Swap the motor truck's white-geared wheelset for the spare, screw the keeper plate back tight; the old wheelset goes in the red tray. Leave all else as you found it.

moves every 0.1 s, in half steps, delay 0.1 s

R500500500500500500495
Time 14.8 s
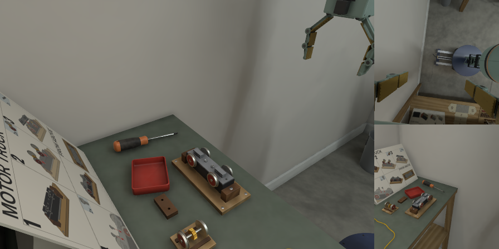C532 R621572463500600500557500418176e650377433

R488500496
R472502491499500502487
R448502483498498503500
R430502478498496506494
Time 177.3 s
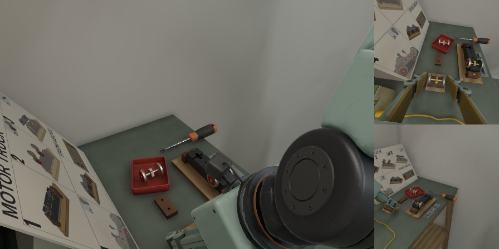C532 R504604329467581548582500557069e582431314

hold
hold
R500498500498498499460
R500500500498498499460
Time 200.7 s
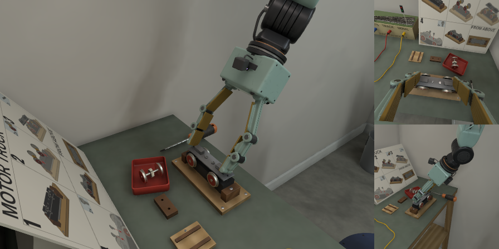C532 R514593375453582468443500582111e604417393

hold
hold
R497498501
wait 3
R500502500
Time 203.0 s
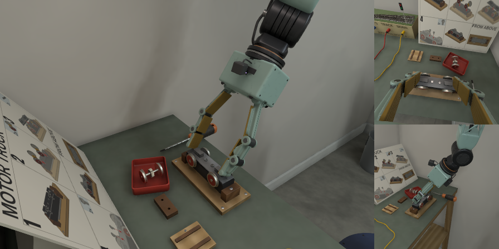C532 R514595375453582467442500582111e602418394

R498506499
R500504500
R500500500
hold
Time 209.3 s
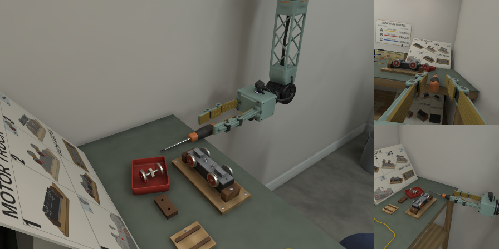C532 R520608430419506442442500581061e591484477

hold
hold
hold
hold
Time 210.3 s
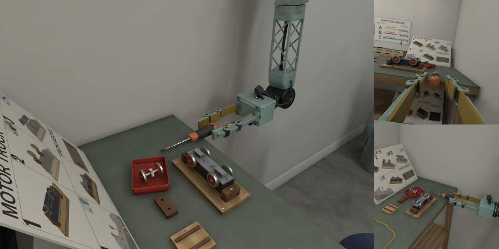C532 R519611429418506443443500582061e589488477

R489500485
hold
R498500499500502500500
hold
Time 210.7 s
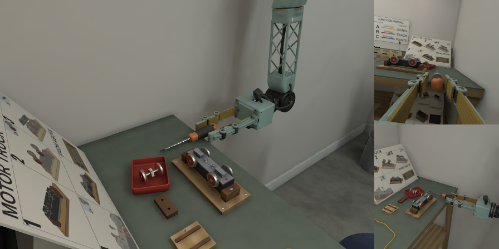C532 R517612426417505445444500583054e586489474

R498500499500500500460
R500500500500500500460
R500500500500500500460
R500500500500500500460
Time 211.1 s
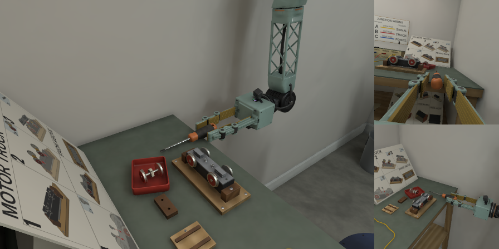C532 R517612426417505445445500584045e586489474

R500500500500500500467
hold
hold
hold
R500482500
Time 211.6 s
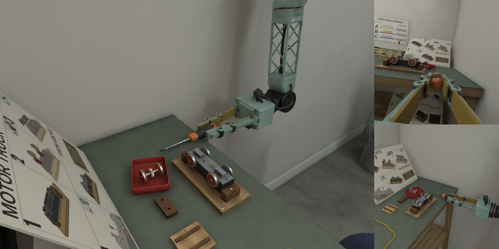C532 R517612426417505445445500584032e586489474

R500462500502498501500
R501448498518496505500
R500444500538494512500
R500444500560490519500
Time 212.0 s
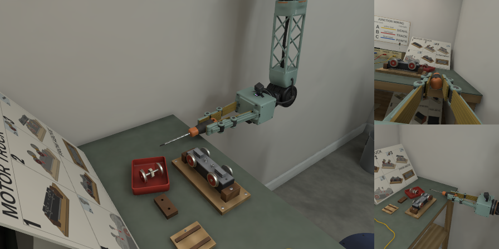C532 R517605426417507445444494583032e588481472

R500448500579486526500
R500450500592482530500
R498448499596476530500
R495450497597470528500
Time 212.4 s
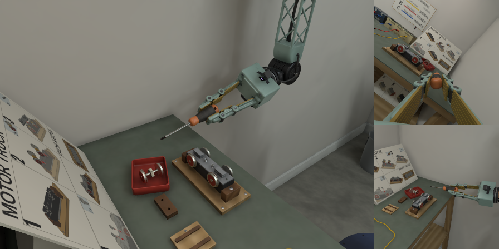C532 R517592426420524445444436553032e599452460

R493450495597466528500
R491450496595462527500
R490450493591456527500
R489452492589452526500
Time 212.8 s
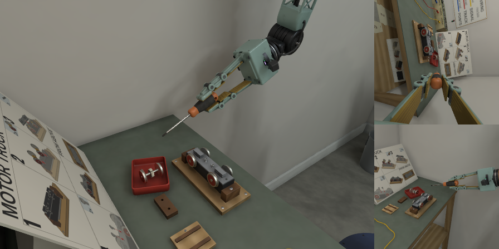C532 R515582425427546449457411482032e610430443

R487454494588448524500
R484456491584442522500
R484458489581438520500
R482460487578432518500
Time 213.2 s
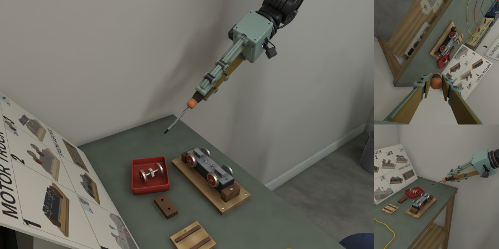C532 R513572423437564456494439421032e618416427

R482460487575430518500
R478462487572426516500
R476464486567424512500
R476468486561422511500
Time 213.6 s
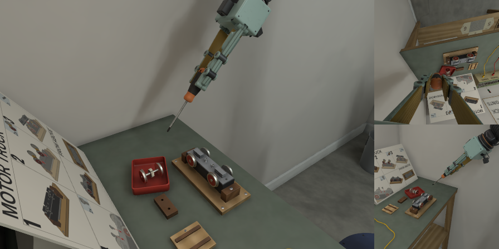C532 R509565421449578464540485410032e621410417

R477472484556420507500
R477474484553418505500
R475474483551414504500
R474476482548408501500
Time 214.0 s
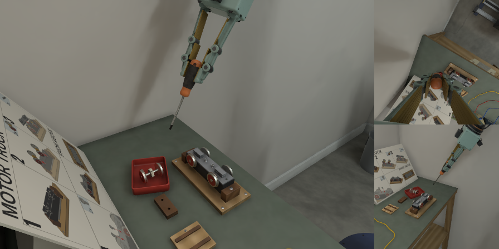C532 R504559418464589473585520451032e620408407

R472480481543406498500
R472484481541404494500
R472484481537404492500
R472486481531408490500
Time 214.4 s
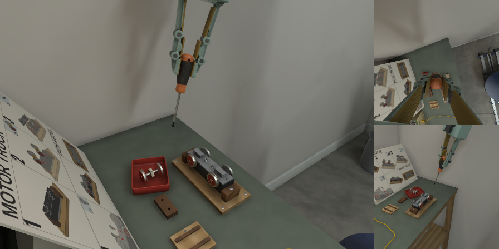C532 R498554414480597485594523526032e613411400

R474492482522414489500
R480494484516426487500
R482496487512440489500
R488498489510456492500
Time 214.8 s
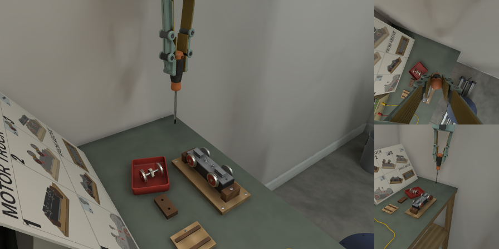C532 R492551410497600496555505583032e600419393

R492500494506470495500
R497498498504486498500
R498500499500496500500
hold
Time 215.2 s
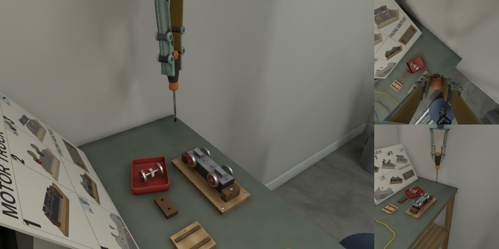C532 R490550409501600501539499592032e598421392

hold
hold
hold
hold
R511500484500498500500
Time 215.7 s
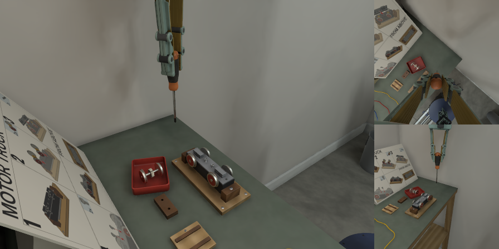C532 R490550409500600500539500592032e598421392

R524500466500496500500
R538498441502492501500
R548496424502490501500
R559496412499488502500
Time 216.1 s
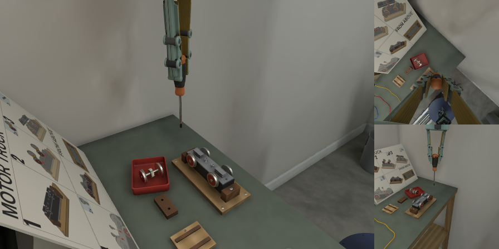C532 R496551400499600501535499594032e602417388

R561498409499488502500
R555502417498490499500
R546506430498490496500
R527518458
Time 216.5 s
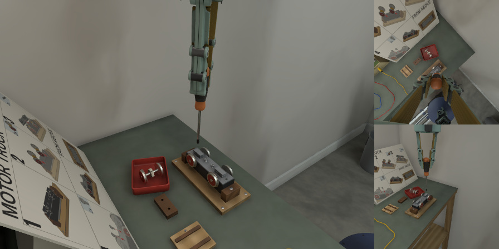C532 R508551381497600502527499596032e613409378

R513526482497498498500
R501520496
hold
hold
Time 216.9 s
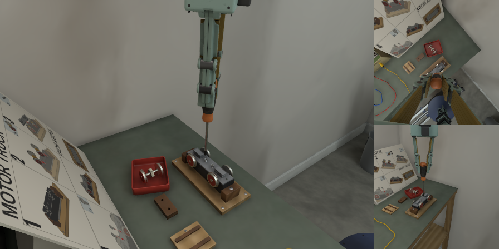C532 R511555377498600501525500597032e613409376

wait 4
R503506499
R506512499499500502500
R506514499
R502510501
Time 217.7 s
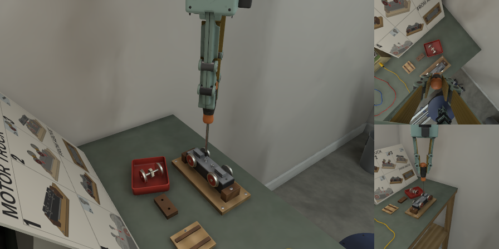C532 R512556377498600501525500597032e613409376

R498508499
R500508500500504500500
R500504500500532500500
R500504500500564500500
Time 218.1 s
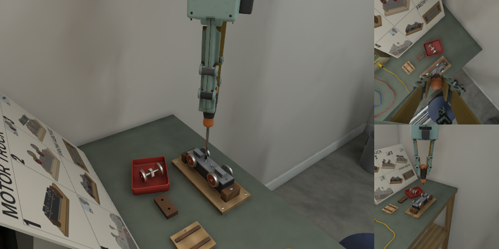C532 R512558377497600500529500596032e613409376

R500504500499580497500
R500504500500582500500
R502504501500582500500
R500504500498582499500
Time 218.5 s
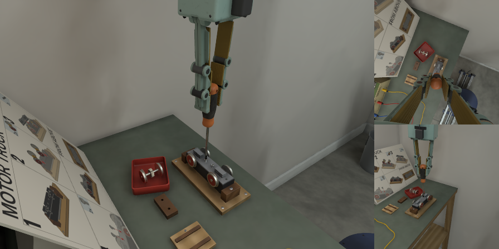C532 R512558377498600502571501570032e613409376

R500504500499582497500
R501504498499582497500
R503504499500582500500
R503504499498582499500
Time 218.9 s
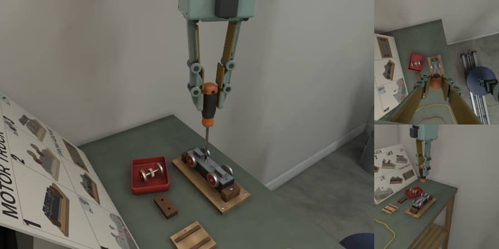C532 R512558377499600502599501516032e612409375

R500502500499576497500
R498502499499548497500
R501502498
R503502499498502499500
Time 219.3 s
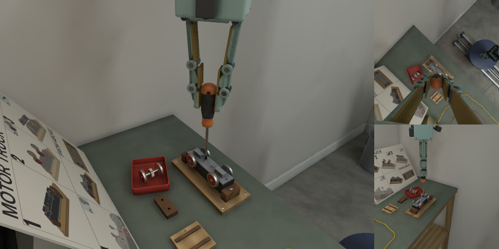C532 R511558377500600503594501466032e611410375

hold
hold
R501504498498534499500
R503506499498568499500
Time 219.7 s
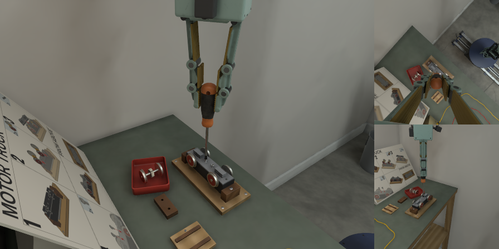C532 R512558377500600503594501465032e611410375

R501506498498582499500
R501506498498582499500
R501506498498584499500
R501506498497584498500
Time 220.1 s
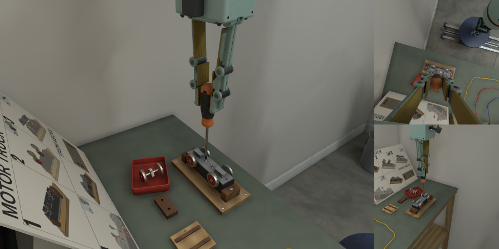C532 R512558377501600502561502421032e611410375

R501506498497584498500
R501506498497586498500
R501506498497586498500
R500506500497584498500
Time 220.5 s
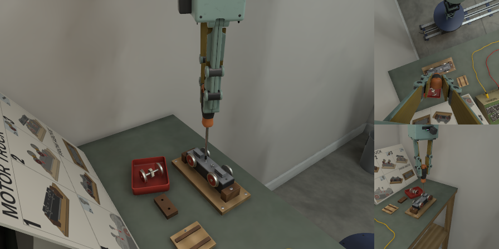C532 R512558377501600501503501400032e610411376

R501506498497584498500
R499506497497586501500
R498506499497586501500
R498506499497584501500
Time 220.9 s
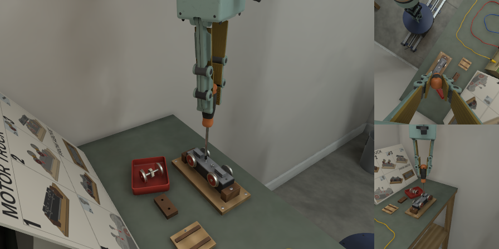C532 R512558377502600500443501418032e610411376

R498506499497584501500
R500506500497584501500
R500506500497584501500
R500506500497582501500
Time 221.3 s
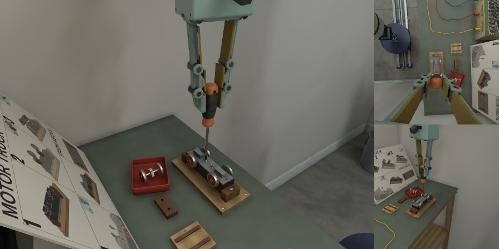C532 R512558377501600499406500467032e611410377

R498506499498582499500
R498506499498582499500
R500506500498582499500
R503506499499582502500
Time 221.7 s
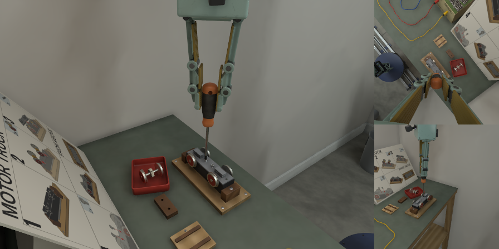C532 R512558377500600498404501527032e611410377

R500506500500582500500
R498506499498582499500
R497506501498580499500
R502506501497578501500
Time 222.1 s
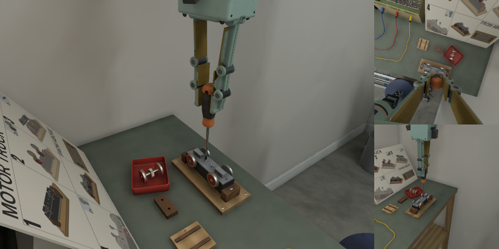C532 R512558377498600499443500582032e612409377

R500506500498564499500
R500506500498534499500
hold
hold
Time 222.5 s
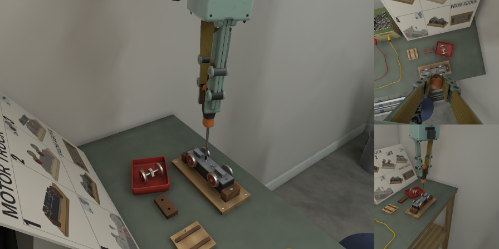C532 R512558377497600499476500597032e613409377

hold
R500502500
R500498500500494500500
R500496500500468500500
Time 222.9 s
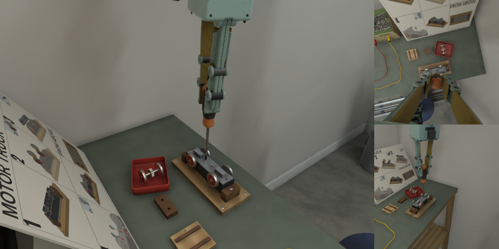C532 R512558377497600499476500597032e613409377

R500496500500438500500
R500498500500424500500
R500500500500422500500
R500500500500420500500
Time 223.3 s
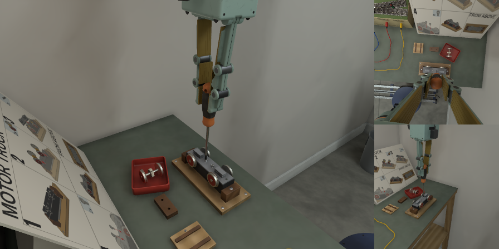C532 R512558377497600498442500581032e613409377

R500500500500420500500
R500500500500420500500
R500500500500420500500
R500500500500420500500
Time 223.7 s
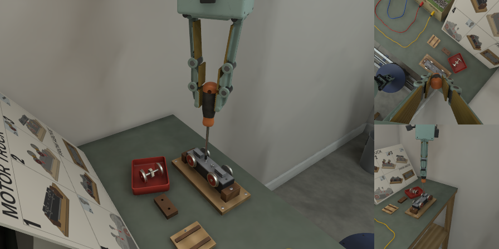C532 R512558377499600497406500534032e612409378

R500500500500418500500
R501500498500418500500
R501500498500418500500
R498500499498418499500
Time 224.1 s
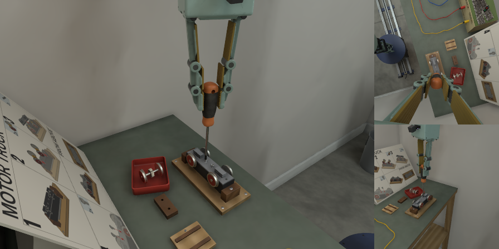C532 R512558377501600498406500467032e611410377

R498500499497416501500
R500500500497416501500
R500500500499416502500
R500502500499416502500
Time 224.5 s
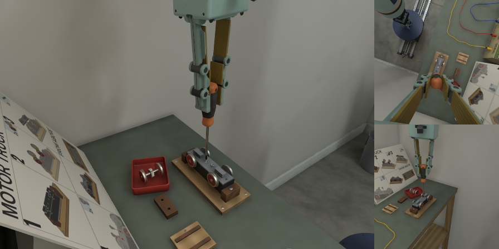C532 R512558377503600498437500422032e610411377

R500502500498418499500
R500502500497416501500
R500502500498416499500
R501502498498416499500
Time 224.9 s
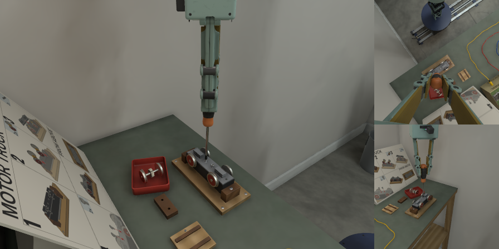C532 R512558377503600500495500400032e610411376

R501502498498416499500
R500500500498416499500
R500500500498416499500
R500500500498418499500
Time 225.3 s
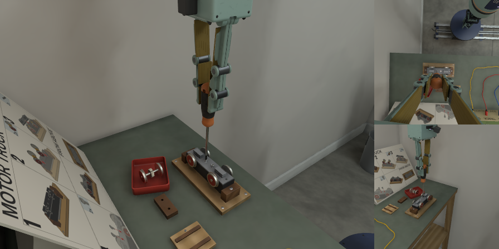C532 R512558377502600502555501417032e610411376

R501502498498416499500
R501502498498416499500
R501500498499418497500
R501500498499420497500
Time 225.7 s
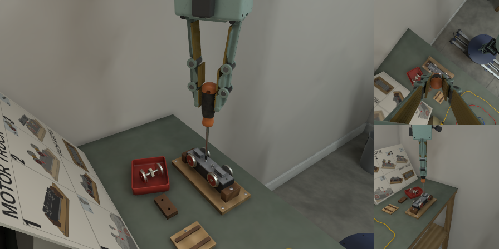C532 R512558377500600503594501465032e611410375

R502502501499420497500
R502502501499420497500
R502502501499426497500
R500506500499456497500
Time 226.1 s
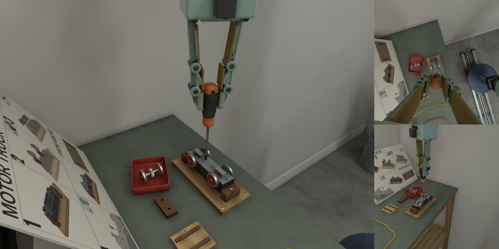C532 R512558377498600503597501524032e612409375

R500510500499492497500
R501510498499536497500
R501506498499568497500
R501506498499582497500
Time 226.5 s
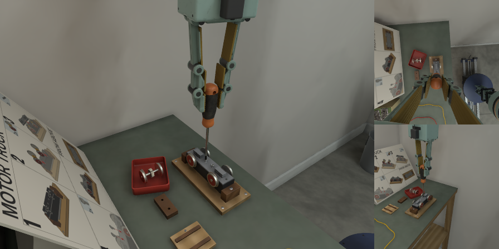C532 R512558377498600503594501533032e612409375

R500506500498582496500
R502506501497582498500
R503506499497584498500
R503506499498586499500
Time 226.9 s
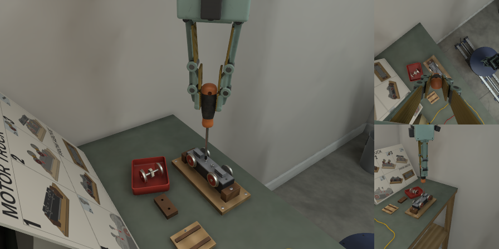C532 R512558377500600503597501474032e611410375

R501506498497586498500
R501506498497586498500
R501506498496586499500
R501506498496586499500
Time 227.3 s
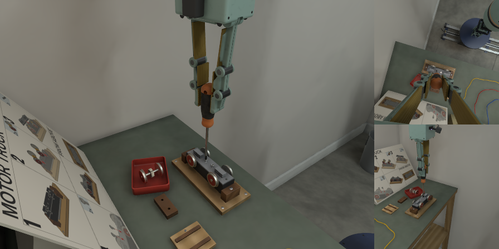C532 R512558377501600502563501422032e610411375

R501506498496586499500
R499506497496588499500
R499506497497586501500
R498506499497586501500
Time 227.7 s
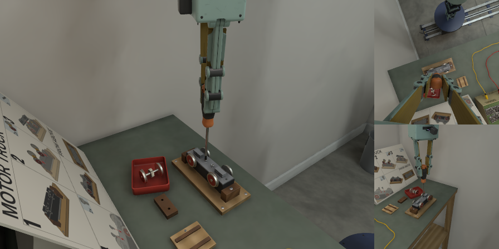C532 R512558377502600501505501400032e610411376

R498506499496586499500
R498506499497586501500
R500506500497588501500
R500506500499586502500
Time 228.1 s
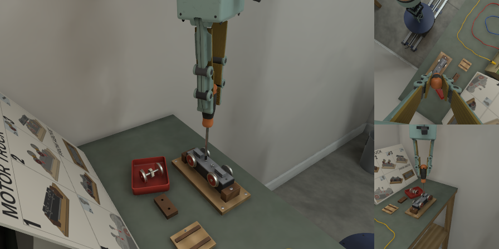C532 R512558377502600500446501416032e610411376

R499506502497584501500
R497506501497584501500
R498506499500584500500
R500506500500584500500
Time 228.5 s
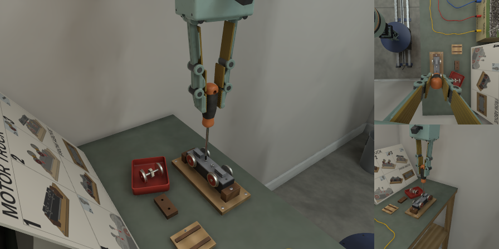C532 R512558377501600498407500464032e611410377

R500506500500584500500
R501506503499584502500
R500506500500582500500
R500506500500582500500
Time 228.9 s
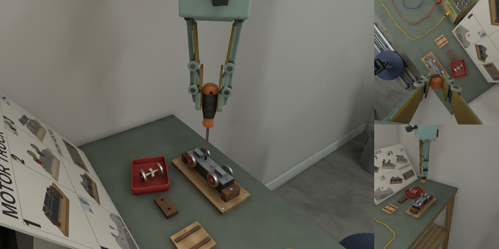C532 R512558377499600498403500524032e612410377

R497506501501584498500
R499506502499584497500
R499506502498584499500
R502506501500582500500
